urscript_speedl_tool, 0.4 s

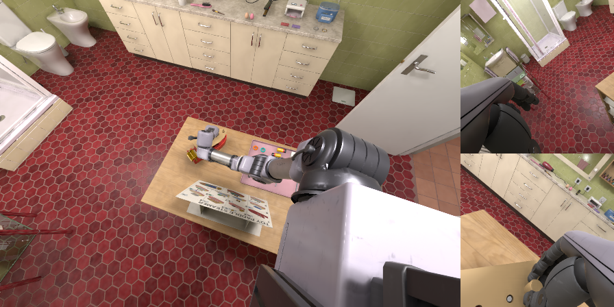R -124 860 500, -5 100 4, 17 -3 98, 13, tips 16 31 124, 21 58 126, 5 59 125, -12 43 55, -28 40 51. L -181 282 -306, 0 100 0, 93 0 -35, 96, tips 15 12 123, 26 -105 124, 5 -106 125, -16 -106 122, -40 -102 103. Base. Head -69 65. Camera 980, 0 91 42, 100 0 0

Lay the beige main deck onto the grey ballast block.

speedl(in_tool([-0.001, -0.001, 0.019, 0.00, 0.00, 0.00]), a=5) # right
rq_move(254) # right
set_thumb([0.000, 0.000, 0.000]) # right
set_index([0.000, 0.000, 0.000]) # right
set_middle([0.000, 0.000, 0.000]) # right
set_ring([0.000, 0.000, 0.000]) # right
set_little([0.000, 0.000, 0.000]) # right
speedl(in_tool([0.000, 0.000, 0.000, 0.00, 0.00, 0.00]), a=5) # left
rq_move(0) # left
set_thumb([0.000, 0.000, 0.000]) # left
set_index([0.000, 0.000, 0.000]) # left
set_middle([0.000, 0.000, 0.000]) # left
set_ring([0.000, 0.000, 0.000]) # left
set_little([0.000, 0.000, 0.000]) # left
set_base([0.000, 0.000, 0.000])
set_head([0.00, 0.00])
